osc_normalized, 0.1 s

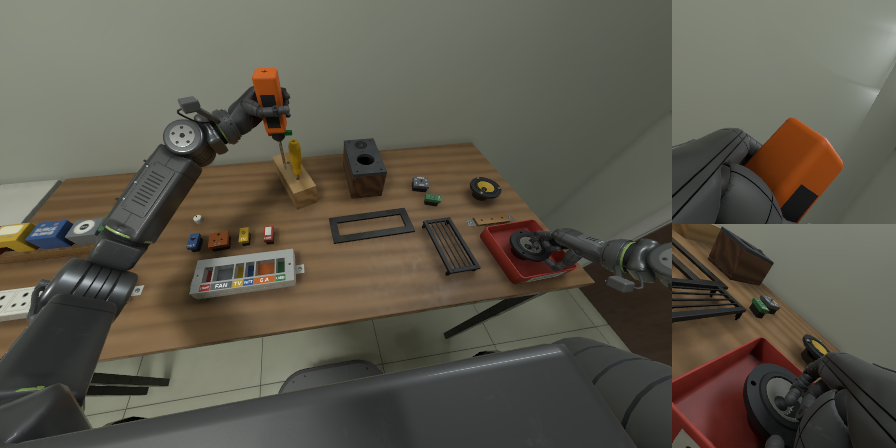R 320 -543 41, 17 13 -98, 97 17 19, 18, tips 14 17 90, 14 58 92, 5 36 61, -8 34 53, -18 32 49. L 594 12 318, -20 -98 6, -96 18 -21, 26, tips 20 -3 104, 17 -44 99, 4 -38 92, -9 -37 91, -24 -43 90. Base. Camera 126 -13 523, 59 -9 -80, -15 -99 0

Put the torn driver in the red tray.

[0.000, 0.000, 0.039, 0.000, 0.000, 0.000, 0.58, 0.000, 0.008, 0.000, 0.000, 0.000, 0.000, 0.000, 0.000, 0.000, 0.000, 0.000, 0.000, 0.000, 0.000, 0.000, 0.000, 0.000, 0.000, 0.000, 0.000, 0.000, 0.74, 0.000, 0.000, 0.000, 0.000, 0.000, 0.000, 0.000, 0.000, 0.000, 0.000, 0.000, 0.000, 0.000, 0.000, 0.000, 0.000, 0.000, 0.000]
